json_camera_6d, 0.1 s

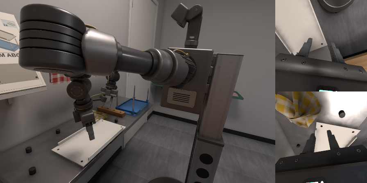R -216 98 931, -23 97 6, 97 23 0, 35. L -203 177 579, 4 92 39, 50 32 -81, 52. Base. Camera 487, 7 -96 -28
{"right": {"position": [-0.216, 0.098, 0.931], "rotation": [0.009, -0.060, 0.998, 0.973, 0.230, 0.005], "gripper": 0.035}, "left": {"position": [-0.203, 0.177, 0.579], "rotation": [0.867, -0.230, 0.443, 0.497, 0.320, -0.807], "gripper": 0.052}, "base": [0.000, 0.000, 0.000]}

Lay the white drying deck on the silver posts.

{"right": {"position": [-0.230, 0.111, 0.921], "rotation": [0.124, -0.033, 0.992, 0.969, 0.221, -0.114], "gripper": 0.035}, "left": {"position": [-0.204, 0.196, 0.579], "rotation": [0.761, -0.309, 0.570, 0.647, 0.296, -0.703], "gripper": 0.045}, "base": [0.000, 0.000, 0.000]}
